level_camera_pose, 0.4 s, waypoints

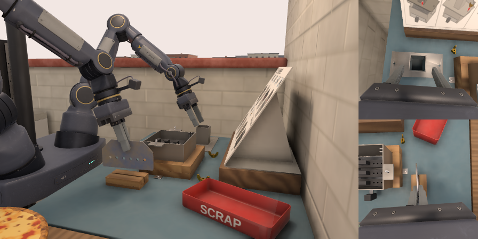R -139 207 677, 34 94 -8, -22 0 -98, 3. L 80 219 1064, 44 88 -15, -32 0 -95, 74. Camera 1154, 0 20 98, 100 -1 0
R465552419534594492478500402003 L520555516544588485468500405074

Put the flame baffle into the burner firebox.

R474532427533594510528500404000
